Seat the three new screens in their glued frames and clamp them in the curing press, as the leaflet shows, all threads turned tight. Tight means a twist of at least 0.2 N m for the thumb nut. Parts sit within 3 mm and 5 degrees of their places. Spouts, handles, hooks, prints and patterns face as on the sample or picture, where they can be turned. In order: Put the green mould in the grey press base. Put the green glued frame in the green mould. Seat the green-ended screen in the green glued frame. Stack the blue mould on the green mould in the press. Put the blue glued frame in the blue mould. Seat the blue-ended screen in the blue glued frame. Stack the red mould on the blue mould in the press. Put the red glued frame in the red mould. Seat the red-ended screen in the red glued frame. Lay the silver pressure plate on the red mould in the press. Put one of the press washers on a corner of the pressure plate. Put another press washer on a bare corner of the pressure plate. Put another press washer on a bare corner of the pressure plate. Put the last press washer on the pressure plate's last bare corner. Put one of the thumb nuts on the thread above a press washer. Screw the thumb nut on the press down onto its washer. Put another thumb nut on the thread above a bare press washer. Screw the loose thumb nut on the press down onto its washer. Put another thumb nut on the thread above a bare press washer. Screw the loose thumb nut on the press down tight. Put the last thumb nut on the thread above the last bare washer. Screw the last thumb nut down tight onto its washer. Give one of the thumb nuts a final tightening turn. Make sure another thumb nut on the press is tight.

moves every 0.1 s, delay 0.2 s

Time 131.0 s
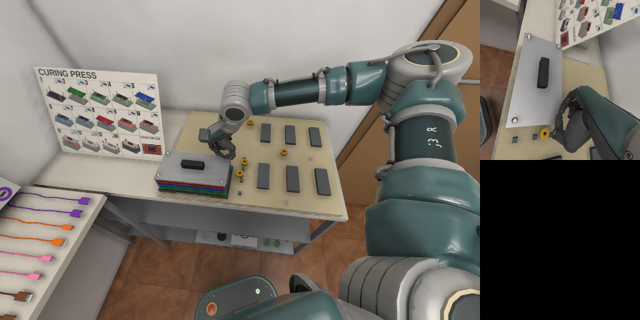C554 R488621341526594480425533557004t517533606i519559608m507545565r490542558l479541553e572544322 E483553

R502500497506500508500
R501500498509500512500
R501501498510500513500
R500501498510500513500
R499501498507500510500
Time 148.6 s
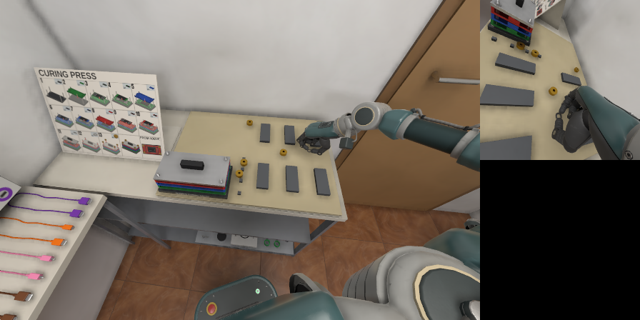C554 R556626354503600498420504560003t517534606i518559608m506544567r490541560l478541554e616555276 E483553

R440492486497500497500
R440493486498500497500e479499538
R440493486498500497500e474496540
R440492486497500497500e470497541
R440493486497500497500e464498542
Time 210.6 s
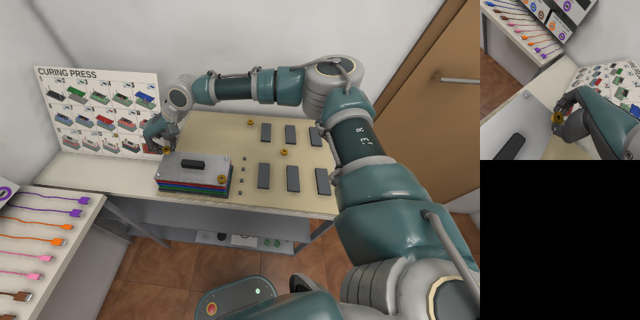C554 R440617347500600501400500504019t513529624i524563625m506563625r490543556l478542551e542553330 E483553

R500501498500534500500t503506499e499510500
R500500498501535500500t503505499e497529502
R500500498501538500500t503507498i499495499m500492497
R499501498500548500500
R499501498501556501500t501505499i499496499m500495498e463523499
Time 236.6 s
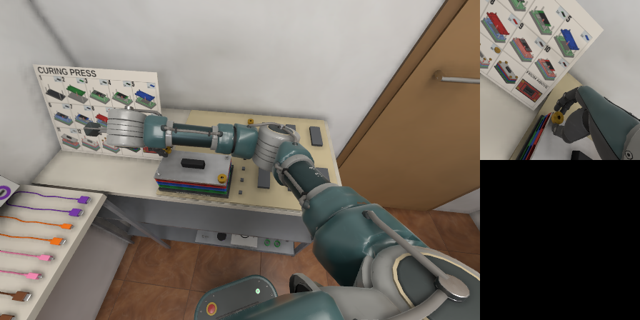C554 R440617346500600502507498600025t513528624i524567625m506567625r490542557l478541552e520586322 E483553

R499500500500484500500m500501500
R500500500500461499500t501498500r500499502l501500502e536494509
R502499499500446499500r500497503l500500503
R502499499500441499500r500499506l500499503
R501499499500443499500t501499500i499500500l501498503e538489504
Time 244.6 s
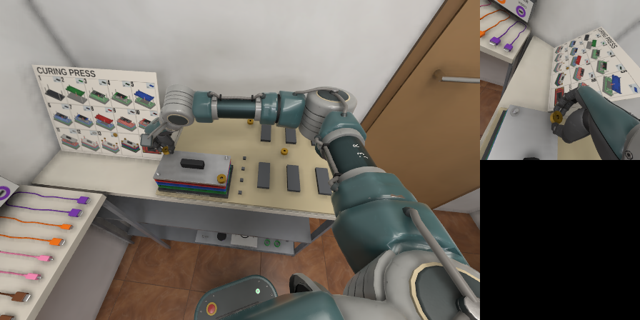C554 R441617347500600501417499555019t514530624i524564625m507563625r490543556l478542551e544567328 E483553

R499499499500529500500
R499498499500523500500
R499498499500515500500e487499500
R499499499500511500500
R499498499501510499500
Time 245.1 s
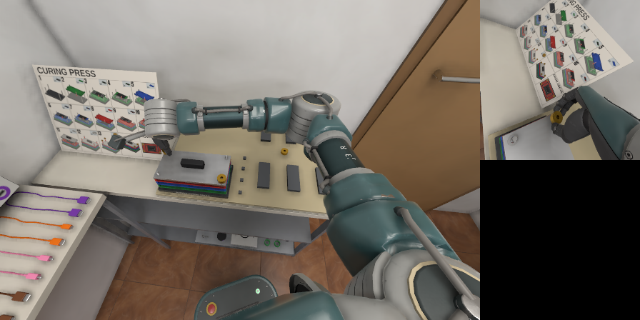C554 R441617347500600501448499586019t514530624i524564625m507563625r490543556l478542551e537569328 E483553

R499498499500510499500
R499499499500510500500t506517494i498490497m499494497
R499499499500510500500
R499498499500510500500
R499498499500511500500t507518494
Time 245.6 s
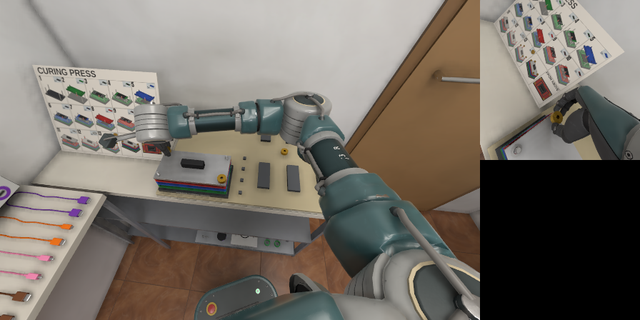C554 R441617347500600502465498594019t514530624i524563625m506563624r490543556l478542551e533570328 E483553

R499498499500511500500t507520494i497489497m500493498
R499498499500510500500i497489496m500493497
R499499500500510499500t505516495i498491497m500494498e491497500
R499499500500510499500t502506499i500496499m500498499
R499498499500510500500t500499500i501500500m500501500
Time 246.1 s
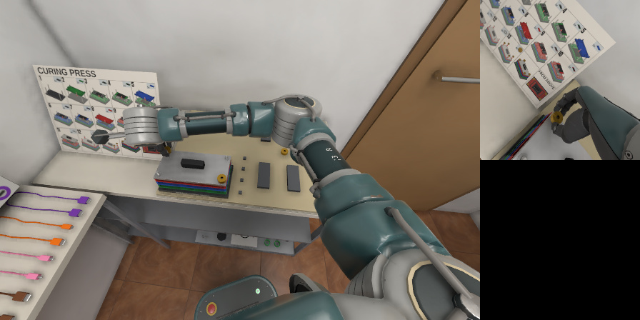C554 R441617346500600502481498598019t514530624i524563626m506563625r490543556l478542551e529571328 E483553

R500499499500510500500i500502500m500501500
R500500499500510500500t501499500i500503500m500502500
R500500499500510500500t501499500i500503500m500502500
R499500499500507500500t501497500i500503500m500503500
R499500499500484499500t501498499
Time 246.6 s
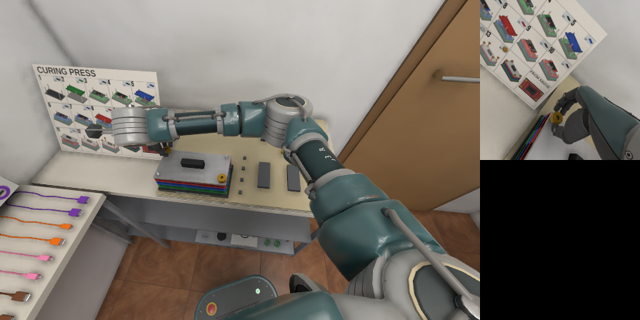C554 R441616347500600502501498600025t513527624i524566626m506566625r490543556l478542551e524570327 E483553

R500500499500457499500e538492506
R502499500500444499500t501500500i500502500m500501500r500498504l500498504
R501499499500442499500t501500501l500499503
R500500499500446499500m500501500r500498507l501498506e533490501
R499500499500453500500i499500500r500500504l500500503
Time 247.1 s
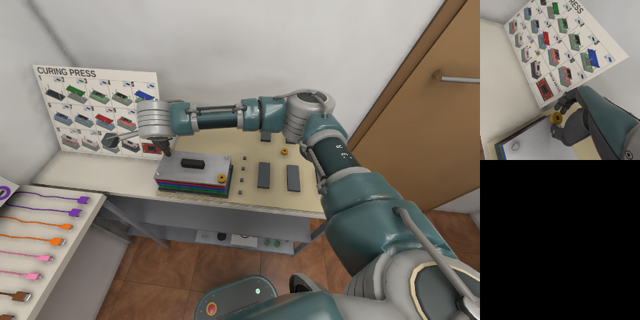C554 R441617347501600501445500583029t514525624i524569626m506568625r490542558l478541553e535568329 E483553

R499499499500457500500t500499500r500500502l500500503
R500500499500459500500r500500502l500500502
R500499500500460500500
R499500499500460500500r500500502
R499499499500458500500r500500502l501500501
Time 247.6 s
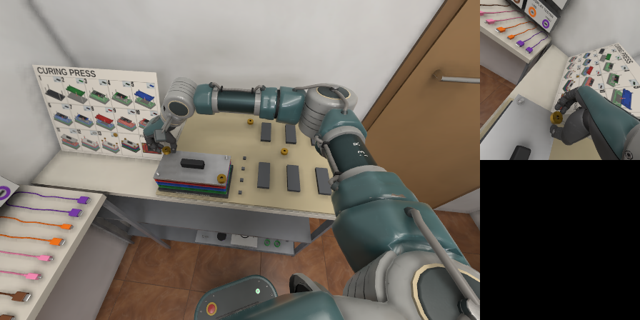C554 R441617347501600502400501507031t515524624i523570626m506569625r490541564l478540558e544566329 E483553

R499499499500456499500
R499500498500451499500t500505500i500495500m500496500r500499501l500499501
R498500498500446499500
R498500498500443498500t500505500i500494500m500496500
R499500498500444498500t500504500i500499500m500496500e426481483
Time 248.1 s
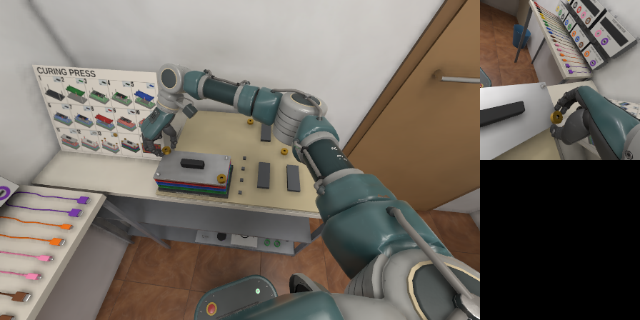C554 R440617347500600501431501428024t515527624i524566626m506566625r490540566l478539560e525570327 E483553

R500500497500454499500t501509498i499494499m500497499r500500499l501500499
R500498498501475499500t502520494i499490497m500493497r500500497l501500497
Rt502527490i498487495m500491495
R501499499501499499500t501525491m500493497r500500497l501500497
Rt500524491i498487496m500492497r500500497l501501497
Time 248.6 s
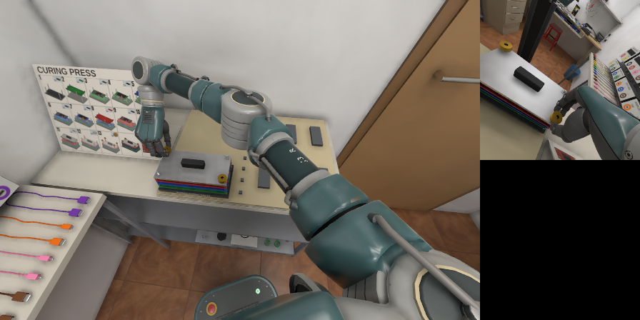C554 R440616347500600501488501401019t517529624i524564626m506562624r491540564l479539558e502564321 E483553

hold
R501499498501508500500t500523492r500500497l500500498e511499505
R501499499501529500500t500522492i499487496r499500497l500500498
R501499499501544501500t500521493i499488497m500493498l500500498
R501498499500542502500t502519494i498490497m499493498r500501498l500501498e552508514
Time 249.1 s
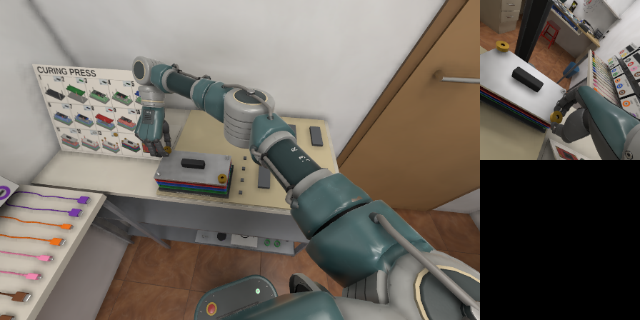C554 R440617347501600502478502403019t515529624i524564626m506562624r491540560l479539554e504564322 E483553

R500498499500532502500t506517495i498491497m499492497
R499499499500521501500t508515496i498493498m499493497l500501499
R499499499500514500500t509514497r499501499l500501499
R500499499500511500500t509513497i498493498m500495498
R501499498501509500500m500496499r499501499l500501499
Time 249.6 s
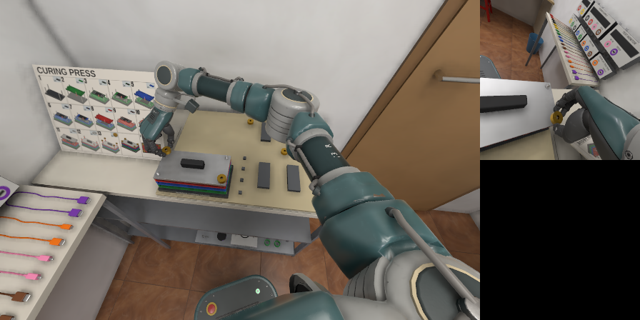C554 R440617347500600501426501432018t510530624i525563626m506562624r491541557l479541552e527567328 E483553

R501499498501509500500t510512497i498493498m500497499r500502499
R500499498500510500500t510511497
R500499498500510500500i498494498e508497501
R500499498500510500500t510510498m500497499
R500499498500500500500t510511497
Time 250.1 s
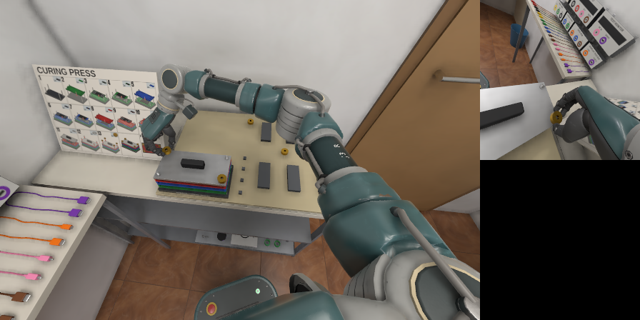C554 R440617347500600501414501449019t511529624i524563626m506562625r490543556l478542551e533567328 E483553

hold
R499500499
hold
hold
R499499498500504500500t503512497i499492498m500496498
R500499498499507500500t504520493i498488496m500492496r500500501l500500501
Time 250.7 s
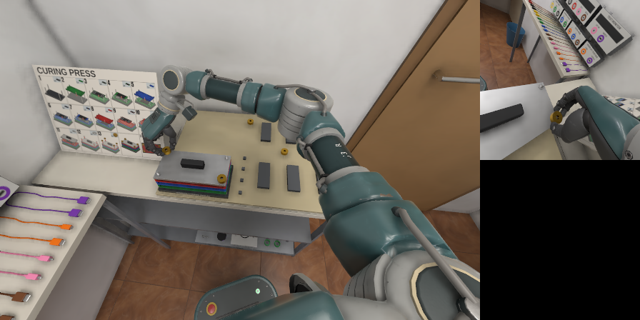C554 R440617347500600501414501449020t517529624i524564626m506562625r490543556l478542550e533567328 E483553

R500499498499509500500t505529489i498485495m500488495
R499499499500509500500
R499499498500506500500t506529489i497485495m500488495r500500499
hold
hold
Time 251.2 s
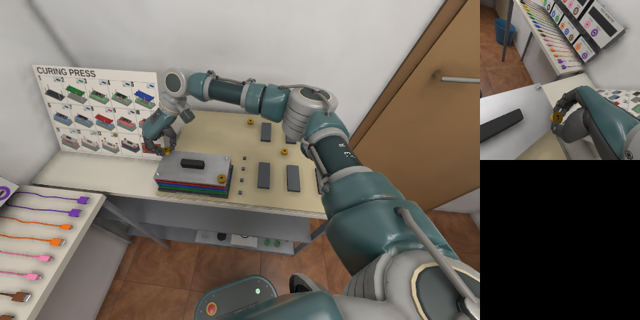C554 R440617347500600500408500460018t515530624i525562625m506562625r490543557l478542551e536567328 E483553

R500499499500506500500
R500499499500511500500
R499499499500508500500
R499499499
Rt509530489m499487494l501500499
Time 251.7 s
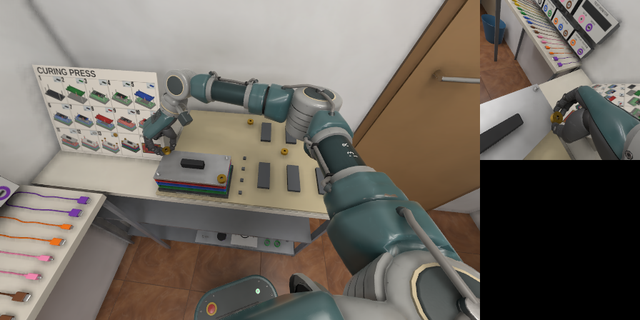C554 R440617347500600500405500468018t513530624i524562625m506562625r490543556l478542551e538567329 E483553

hold
R499499499501502500500
R499499499501507500500
R499499499500511500500
R499499499500508501500
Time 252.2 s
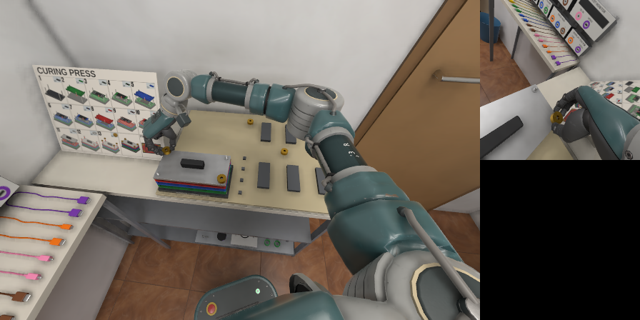C554 R440617347500600500404500472018t514530624i524562626m506562625r490543556l478542551e539566329 E483553

hold
R499499499500501500500t510530488
hold
R499499499500501500500
R499499499500504500500
